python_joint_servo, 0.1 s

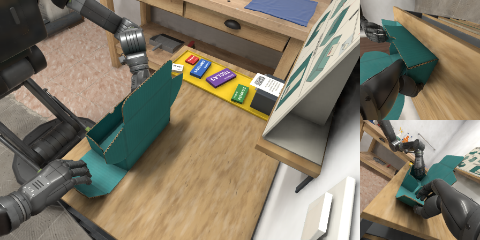R joints 74 45 -61 63 133 -77 -79, 567 -211 55, 2 47 -88, 6 88 47, 19, tips 15 29 124, 21 63 125, 4 64 125, -12 61 122, -27 63 109. L joints 56 27 -42 101 46 -74 -61, 594 103 28, 69 20 -69, -2 97 26, 5, tips 11 -39 122, 21 -59 124, 5 -58 124, -12 -57 120, -28 -58 108. Torso joints 218. Base. Camera 889 -317 611, -28 57 -77, 86 51 7
right.servo_j([1.289, 0.786, -1.061, 1.091, 2.323, -1.340, -1.381])
right.gripper.move(0.019)
right.move_thumb(0.015, 0.029, 0.124)
right.move_index(0.021, 0.063, 0.125)
right.move_middle(0.004, 0.064, 0.125)
right.move_ring(-0.012, 0.061, 0.122)
right.move_little(-0.027, 0.063, 0.109)
left.servo_j([0.972, 0.472, -0.733, 1.761, 0.806, -1.288, -1.062])
left.gripper.move(0.005)
left.move_thumb(0.011, -0.039, 0.122)
left.move_index(0.021, -0.059, 0.124)
left.move_middle(0.005, -0.058, 0.124)
left.move_ring(-0.012, -0.057, 0.120)
left.move_little(-0.028, -0.058, 0.108)
torso.move(0.218)
base.move(0.000, 0.000, 0.000)

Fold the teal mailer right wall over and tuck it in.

right.servo_j([1.290, 0.783, -1.060, 1.081, 2.324, -1.346, -1.385])
right.gripper.move(0.004)
right.move_thumb(0.016, 0.042, 0.121)
right.move_index(0.021, 0.058, 0.123)
right.move_middle(0.004, 0.063, 0.124)
right.move_little(-0.027, 0.062, 0.109)
left.servo_j([0.966, 0.469, -0.749, 1.744, 0.793, -1.296, -1.060])
left.gripper.move(0.000)
left.move_thumb(0.019, -0.065, 0.110)
left.move_index(0.020, -0.044, 0.119)
left.move_middle(0.005, -0.051, 0.121)
left.move_little(-0.028, -0.059, 0.108)
